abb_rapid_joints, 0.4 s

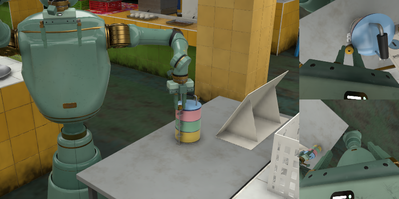R joints 136 10 -90 88 -90 121 -140, 349 9 1328, 0 0 -100, 0 -100 0, 110. L joints 113 117 -121 129 106 -102 50, 225 485 977, 0 0 -100, -6 100 0, 24. Torso joints 391. Base. Camera 1684 71 1661, -90 17 -40, 19 98 -1
T_ROB_R: MoveAbsJ [136.5,10.0,-90.4,88.3,-89.9,120.6,-140.3], vmax, fine, tool0;
T_ROB_R: g_MoveTo 110.0;
T_ROB_L: MoveAbsJ [113.3,117.0,-120.5,129.2,106.2,-102.2,50.1], vmax, fine, tool0;
T_ROB_L: g_MoveTo 23.7;
Set_torso [391.5];
Set_base [0.0,0.0,0.0];

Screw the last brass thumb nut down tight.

T_ROB_R: MoveAbsJ [136.6,9.9,-90.4,88.1,-89.8,120.7,-140.4], vmax, fine, tool0;
T_ROB_L: MoveAbsJ [118.1,118.5,-123.3,128.9,107.0,-105.8,-2.9], vmax, fine, tool0;
T_ROB_L: g_MoveTo 0.1;
